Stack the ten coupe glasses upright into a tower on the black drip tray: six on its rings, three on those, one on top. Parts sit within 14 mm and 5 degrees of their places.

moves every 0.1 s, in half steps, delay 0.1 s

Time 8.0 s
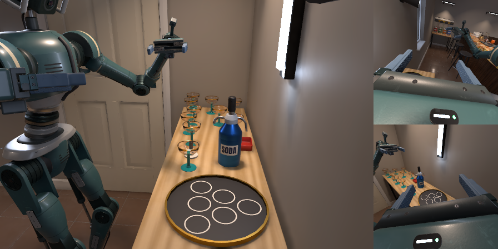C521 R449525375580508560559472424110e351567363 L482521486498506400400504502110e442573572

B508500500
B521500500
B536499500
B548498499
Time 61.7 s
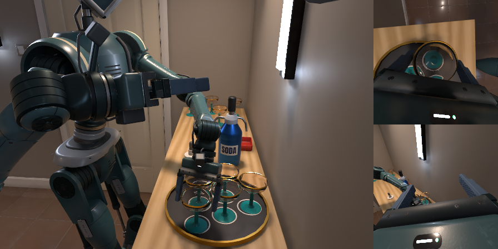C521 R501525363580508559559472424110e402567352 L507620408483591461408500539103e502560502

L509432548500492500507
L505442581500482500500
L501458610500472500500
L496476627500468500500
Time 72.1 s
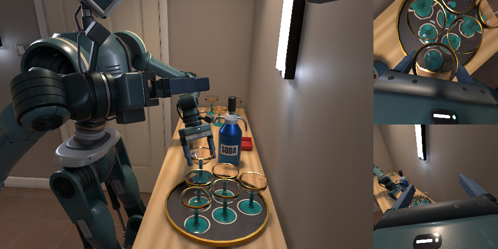C521 R501525363580508559559472424110e402567352 L514615457523590463415500447089e502566552

hold
L503514499
L503528497
L502536496
L501532498
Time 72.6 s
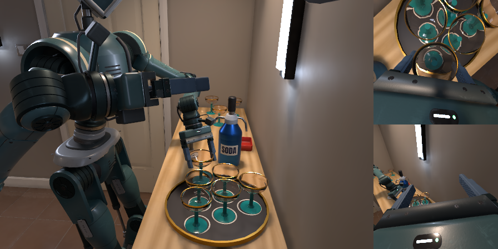C521 R501525363580508559559472424110e402567352 L514618457523590463415500447089e501567552

L501520498
L500510500502500501514
L498504499
hold
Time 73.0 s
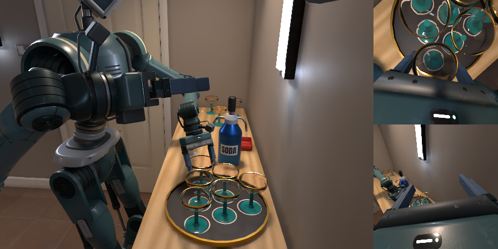C521 R501525363580508559559472424110e402567352 L514623456523590463415500447096e500569551

hold
L499496502
L497480507
L494460515
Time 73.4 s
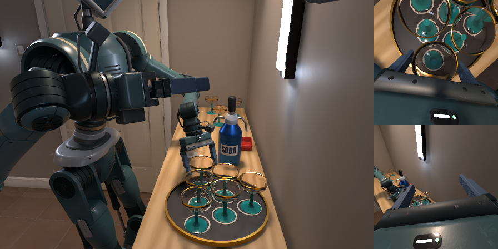C521 R501525363580508559559472424110e402567352 L514623456522590463415500447103e500569552

L488442532500498500500
L483434549500494500507
L479444576500488500500
L477464597500484500500
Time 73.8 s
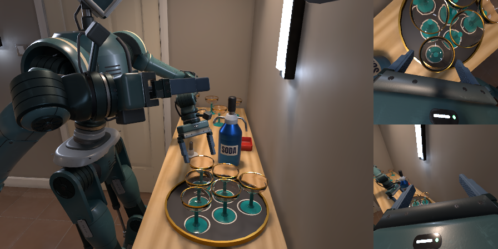C521 R501525363580508559559472424110e402567352 L511611464524590464416500445109e499563561

L478482608500480500500e456470599
L483492613500478500500e444464602
L491500614502478501500
L500502614502478501500
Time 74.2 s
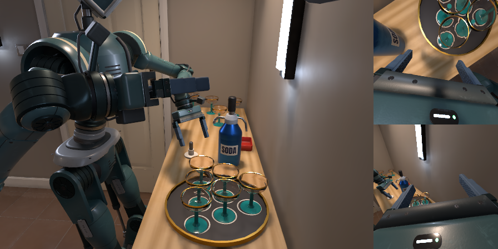C521 R501525363580508559559472424110e402567352 L507607488529590468425500433110e488556583

L508502615501478503500
L517500615499478502500
L524498614500476500500
L526498614502476501500
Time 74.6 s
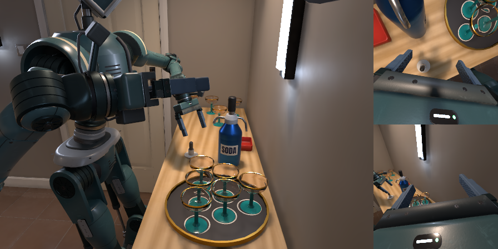C521 R501525363580508559559472424110e402567352 L508607509533590472436499423110e474547597

L528496613502476501500
L531494612502474501500
L531492612502474501500
L531492612502474501500
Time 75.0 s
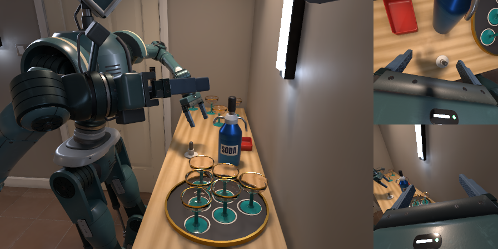C521 R501525363580508559559472424110e402567352 L515606536537591480453500412110e454531607

L531492612500476500500
L534492611500476500500e453470508
L532492610502474501500
L532492610502476501500
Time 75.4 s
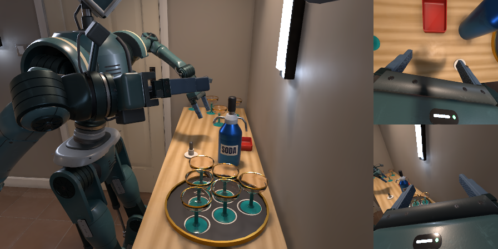C521 R501525363580508559559472424110e402567352 L522604560540591487470499405110e444524608

L531494612502476501500
L532494610500476500500
L532494610500476500500
L532496610502478501500
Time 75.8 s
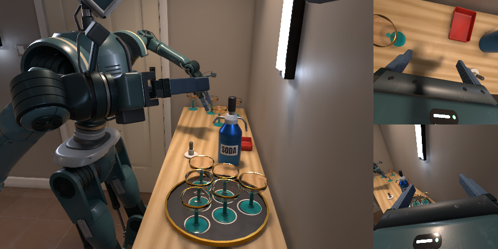C521 R501525363580508559559472424110e402567352 L529602583542591494488500401110e441521608

L532502610502480501500
L535508608500480500500
L536522601500480500500
L534536585502482501500
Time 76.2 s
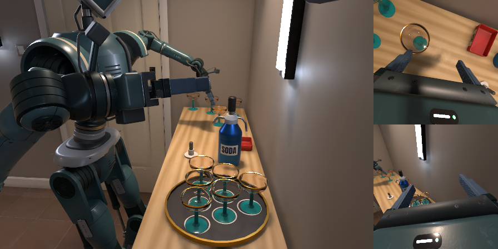C521 R501525363580508559559472424110e402567352 L536603607542591501503499400110e445524608

L527544558502488501500
L520542529500492500500
L511532509
L504518502
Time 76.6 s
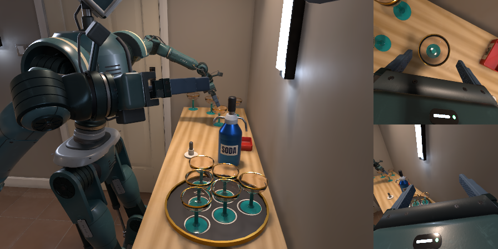C521 R501525363580508559559472424110e402567352 L541611618541591504511499401110e452529607

L500506500
hold
hold
L512522503
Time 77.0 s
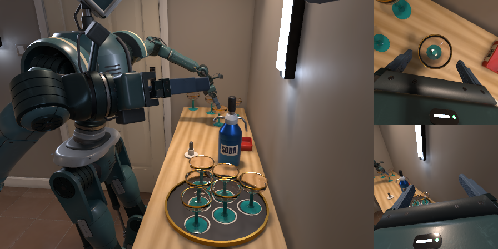C521 R501525363580508559559472424110e402567352 L541613618541591505512500401110e452530607

L524544506
L530556507
L526552505502500501492
L516538503
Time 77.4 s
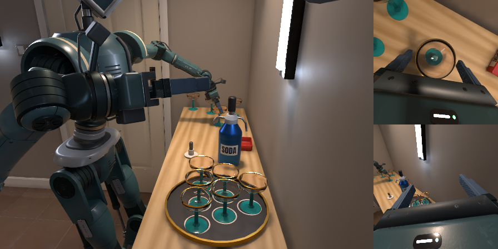C521 R501525363580508559559472424110e402567352 L547623619541591505511500401104e460537605

L508518501501500498500
hold
L500502500
hold
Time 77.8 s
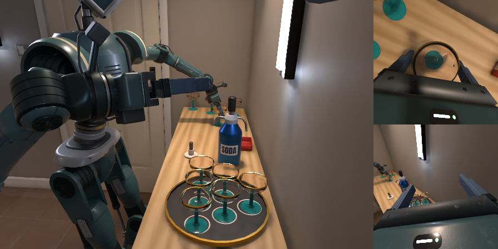C521 R501525363580508559559472424110e402567352 L548625619541591505511500401102e461538604

L500500500500500500482
hold
hold
hold
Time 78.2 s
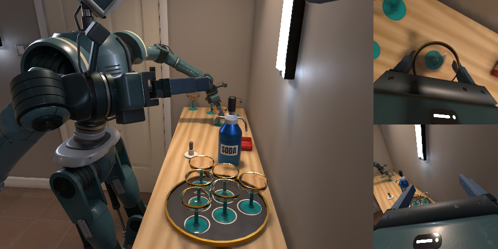C521 R501525363580508559559472424110e402567352 L548625619541591505511500401089e461538604

hold
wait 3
L500480500
L500458496
L496436481500502500500
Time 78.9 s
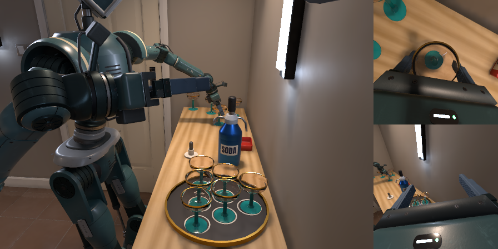C521 R501525363580508559559472424110e402567352 L548621619541591505511500401089e460536605

L488426458500504500500
L477432433500508500500
L473444413500510500500
L469460403500510500500
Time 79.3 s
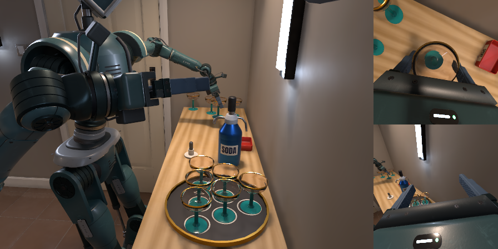C521 R501525363580508559559472424110e402567352 L544608606542591503506501400089e452529607

L469468398500510500500
L468474396498510499500
L468474396498512499500e488496503
L468476396500512500500e492504503
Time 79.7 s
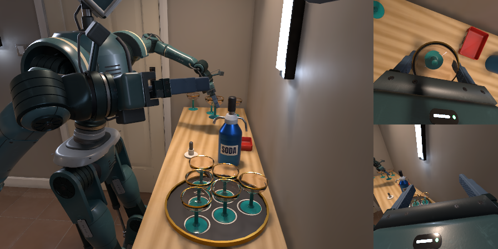C521 R501525363580508559559472424110e402567352 L536602584542591500499501400089e448526608

L468478396500512500500
L466480393499512502500
L468480394497512501500
L468478396498514499500
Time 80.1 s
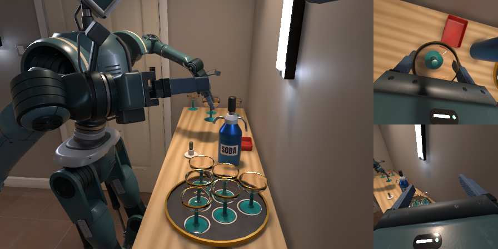C521 R501525363580508559559472424110e402567352 L530597561541591496490500401089e450527608

L468480396500514500500
L468480394500514500500
L471480393500512500500
L474480392498512499500
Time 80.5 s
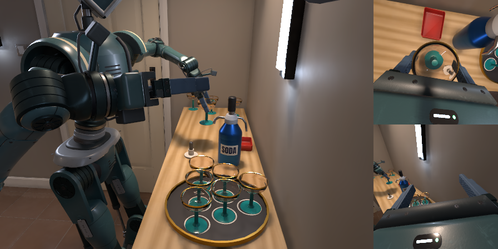C521 R501525363580508559559472424110e402567352 L523593539541591493480501402089e460533605

L474480392498514499500
L478480392500514500500
L481482391500514500500e598544436
L486482389500514500500e601536425
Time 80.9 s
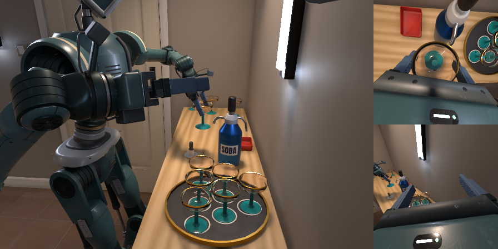C521 R501525363580508559559472424110e402567352 L518590519540591489472501404089e473541599

L488482390498514499500e596528411
L490482389497512501500
L494484390499512502500
L497484389500514500500
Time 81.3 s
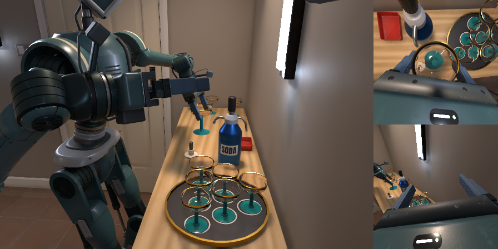C521 R501525363580508559559472424110e402567352 L516586492538591484462500408089e498549575

L499484388498514499500
L502484387498514499500
L504484388500512500500
L503484390500512500500
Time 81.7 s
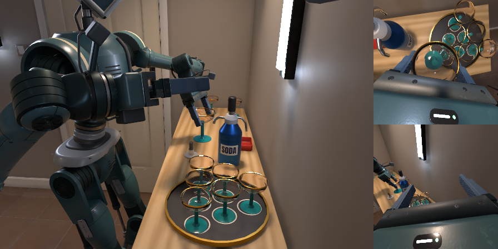C521 R501525363580508559559472424110e402567352 L516583469537591481453501412089e509550551

L503484390498512499500
L503486390498512499500
L504488388498512499500
L504494388500512500500
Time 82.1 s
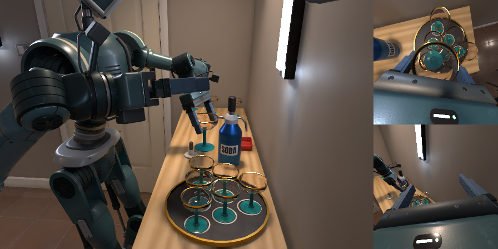C521 R501525363580508559559472424110e402567352 L517580445535591478445500416089e512548528

L505500391500512500500
L504514397498510499500
L503530409498508499500
L503542440498508499500
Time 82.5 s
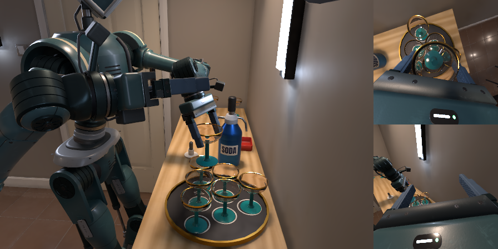C521 R501525363580508559559472424110e402567352 L518583423533591476440501420089e509546509

L502546470
L501534492
L502518501
L502506501
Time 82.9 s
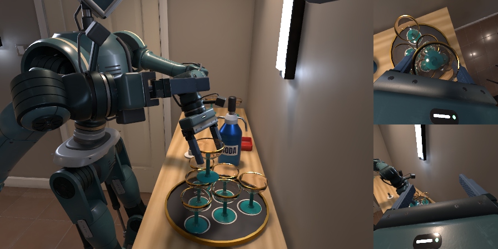C521 R501525363580508559559472424110e402567352 L518590419533591474438500422089e508550507

hold
hold
hold
L498514499
L498528499
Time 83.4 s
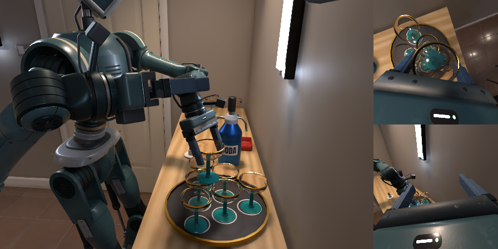C521 R501525363580508559559472424110e402567352 L518590419533591474438500422089e507550507

L498532499
L500528500
L499520502
L499510502
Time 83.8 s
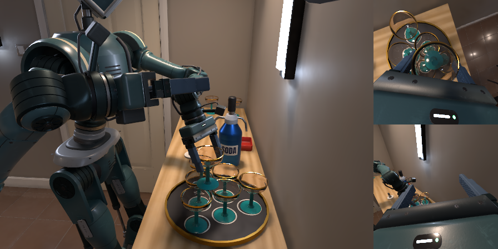C521 R501525363580508559559472424110e402567352 L518596419533591474438500422089e507553507

hold
hold
L500502500500500500514
hold
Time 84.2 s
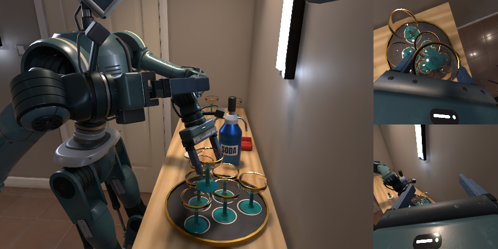C521 R501525363580508559559472424110e402567352 L518597419533591474438500422091e507553508

hold
hold
L497488501
L491468505
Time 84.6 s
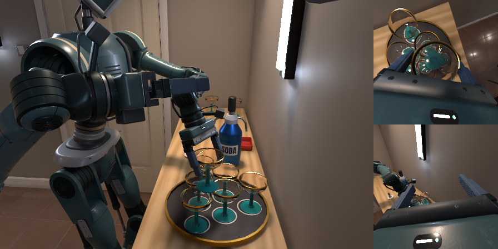C521 R501525363580508559559472424110e402567352 L518597419533591474438500422103e507553508

L485442515
L480420526500496500500
L484416552501490498507
L493432589501484498500
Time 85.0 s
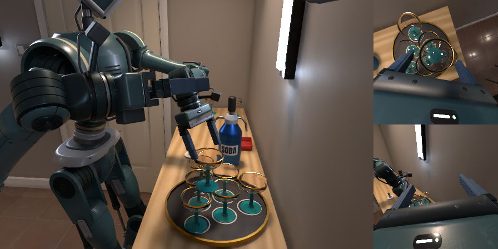C521 R501525363580508559559472424110e402567352 L514582425534591475440501420103e510547511

L504458618502482496500
L513480633502480496500
L516496636501478498500
L519504635501478498500e499484626
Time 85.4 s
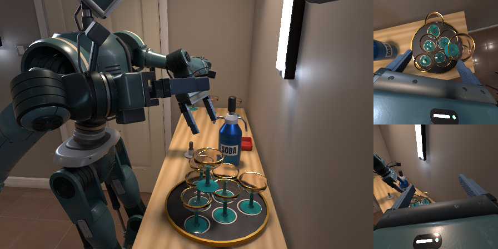C521 R501525363580508559559472424110e402567352 L516576452540590480452502412110e512546532

L521510636502478496500e489476629
L522510637502478496500e474486627
L520512638502476496500
L520512638502476496500
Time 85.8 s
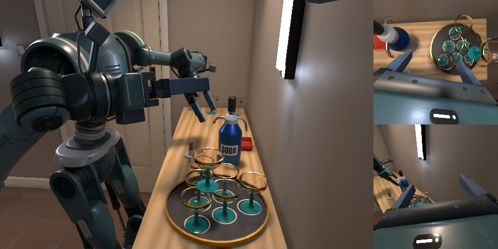C521 R501525363580508559559472424110e402567352 L520577477544589486465503406110e510543553

L521514636502476496500
L521512636502476496500
L519512635502474496500
L516514636502474496500
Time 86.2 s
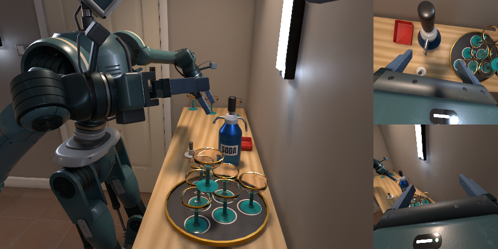C521 R501525363580508559559472424110e402567352 L524580509549587496485504401110e491542585

L513514637502474496500
L512514636502474496500
L512514636502474496500
L509516637500476496500
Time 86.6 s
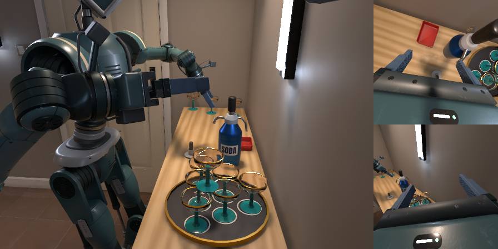C521 R501525363580508559559472424110e402567352 L527583534551586505502505400110e473537599

L505516636500476496500
L503518637502474496500
L503518637502474496500
L503518637502474496500
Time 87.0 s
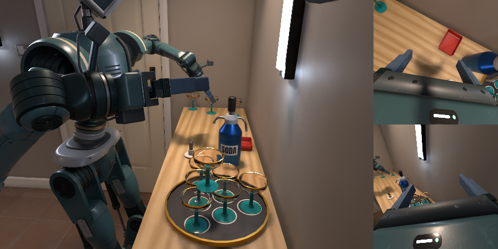C521 R501525363580508559559472424110e402567352 L528587567552584516522504403110e446525608

L501518636502474496500e437474505
L499518635500476496500
L502518634501476494500
L500520633502476496500
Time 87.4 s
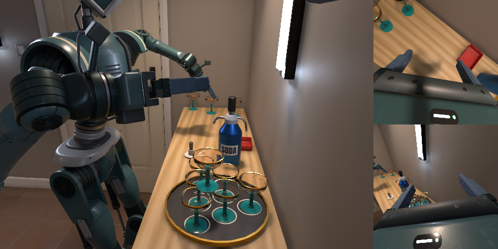C521 R501525363580508559559472424110e402567352 L528591596551582525540503408110e435520608

L502518634502476496500
L501518636502478496500
L500520633502478496500
L501522632500478496500
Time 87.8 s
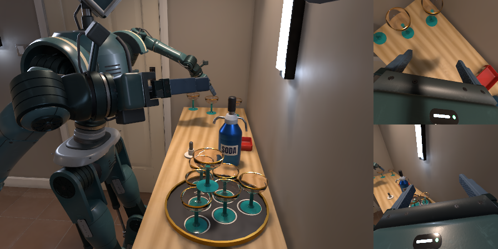C521 R501525363580508559559472424110e402567352 L528594625548581534555503416110e434519608

L502526632499478497500
L505530631501480498500e536530503
L507538621501482498500
L512550610502482496500
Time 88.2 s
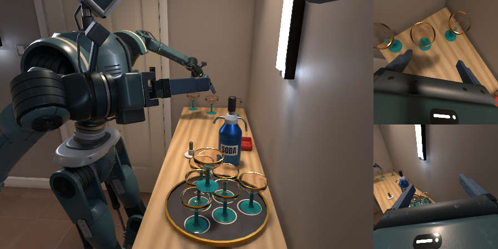C521 R501525363580508559559472424110e402567352 L529601653545580541567501425110e441524608

L515556585502486496500
L516554553501490498500
L512542527
L509526509500498500500
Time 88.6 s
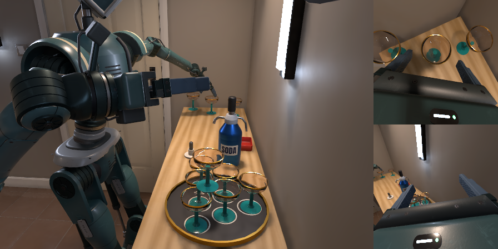C521 R501525363580508559559472424110e402567352 L532611666543579545572500431110e453531607

L505512502
hold
L501502498
hold
hold
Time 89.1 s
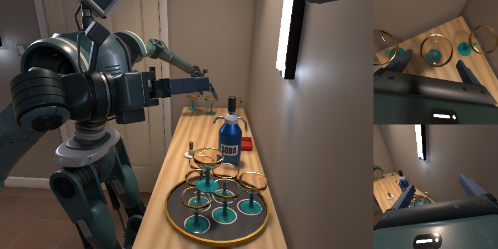C521 R501525363580508559559472424110e402567352 L532613667542579545573500431110e454533607

L509510509
L521520518
L528534526
L531538529499500502500
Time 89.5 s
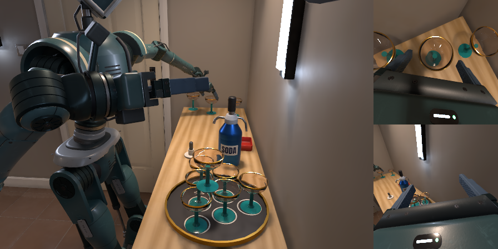C521 R501525363580508559559472424110e402567352 L536617670542579545573500431110e461538604

L526536525
L518530519500500500492
L508520512
L502510505
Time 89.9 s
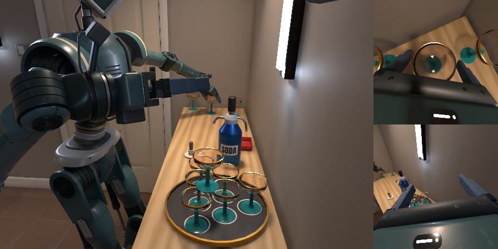C521 R501525363580508559559472424110e402567352 L540623674542579545573500431102e472550597

hold
hold
L499500502500500500482
hold
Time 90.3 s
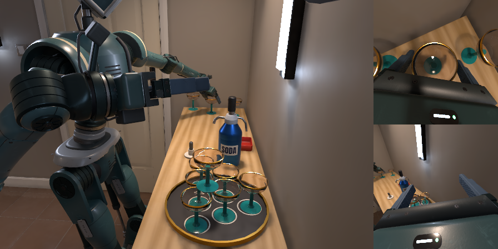C521 R501525363580508559559472424110e402567352 L540623674542579545573500431094e472551597

hold
hold
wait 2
L503478499
L503454497
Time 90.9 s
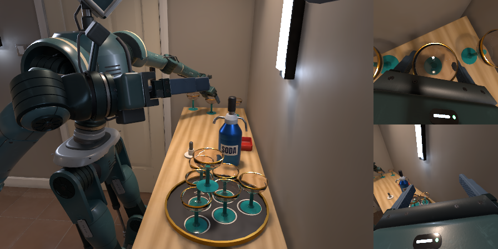C521 R501525363580508559559472424110e402567352 L540623674542579545573500431089e472549597

L500436485500502500500
L498430466501504498500
L496430446501506498500
L495436423500510500500
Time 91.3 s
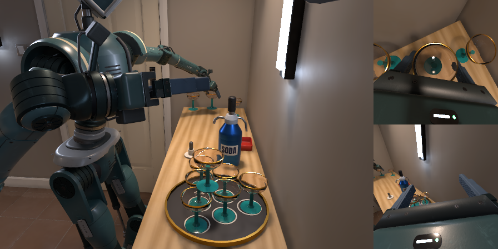C521 R501525363580508559559472424110e402567352 L540610670543579544571500430089e459535605

L497442404500512500500
L496448395500512500500
L496454391500512500500
L497458389498512499500
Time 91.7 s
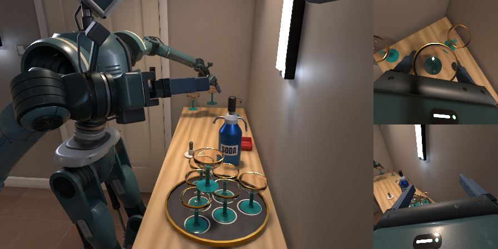C521 R501525363580508559559472424110e402567352 L539600652546579541566501425089e448528608

L496460386498514499500
L497462385500514500500e471496502
L496464386500514500500e480498500
L498464387500514500500e487498501
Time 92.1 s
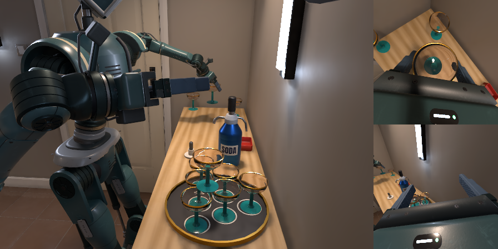C521 R501525363580508559559472424110e402567352 L538590626550578536558501419089e438525609

L495466388499514502500
L496466386498514499500
L495466384498516499500
L496466386500516500500
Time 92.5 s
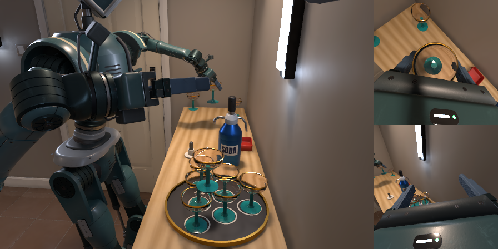C521 R501525363580508559559472424110e402567352 L536583602554578531550500413089e438525609

L496466386499514502500
L496468386499514502500
L496468386500516500500
L495468388500516500500
